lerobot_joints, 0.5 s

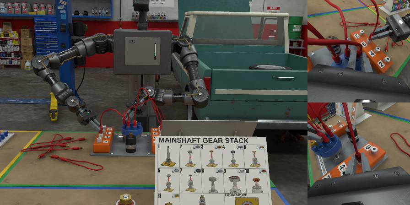R joints 54 64 -107 112 6 -1 -127, 447 -231 106, 44 73 -52, 86 -52 0, 15. L joints 42 16 -100 119 24 -66 -138, 396 -92 143, 57 -58 -58, -72 -70 0, 15. Torso joints 923. Base. Camera 2073 -21 697, -96 5 -26, 4 100 2
{"right_j1.pos": 54.4, "right_j2.pos": 63.8, "right_j3.pos": -106.8, "right_j4.pos": 111.9, "right_j5.pos": 5.9, "right_j6.pos": -0.6, "right_j7.pos": -126.7, "right_grip.pos": 14, "left_j1.pos": 42.2, "left_j2.pos": 15.7, "left_j3.pos": -99.8, "left_j4.pos": 118.6, "left_j5.pos": 23.5, "left_j6.pos": -66.0, "left_j7.pos": -137.7, "left_grip.pos": 14, "t1.pos": 922.5, "forward.pos": 0.0, "left.pos": 0.0, "turn_left.pos": 0.0}

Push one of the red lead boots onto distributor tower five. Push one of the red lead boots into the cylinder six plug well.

{"right_j1.pos": 53.7, "right_j2.pos": 62.6, "right_j3.pos": -106.9, "right_j4.pos": 110.0, "right_j5.pos": 6.0, "right_j6.pos": -0.1, "right_j7.pos": -126.7, "right_grip.pos": 0, "left_j1.pos": 41.4, "left_j2.pos": 15.7, "left_j3.pos": -98.5, "left_j4.pos": 116.8, "left_j5.pos": 19.2, "left_j6.pos": -64.9, "left_j7.pos": -134.5, "left_grip.pos": 0, "t1.pos": 922.1, "forward.pos": 0.0, "left.pos": 0.0, "turn_left.pos": 0.0}
